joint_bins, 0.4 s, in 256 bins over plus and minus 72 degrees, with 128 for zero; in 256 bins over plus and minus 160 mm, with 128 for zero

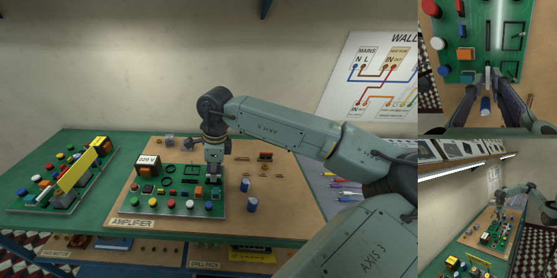R joints 63 106 -75 123 -68 94 -28, 606 15 79, 0 0 -100, 100 1 0, 18. Torso joints 583. Base. Head 4 38. Camera 242 6 506, 79 5 -62, 7 -100 0

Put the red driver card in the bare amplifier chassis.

128 129 130 126 130 130 127 39 128 128 128 128 128 128
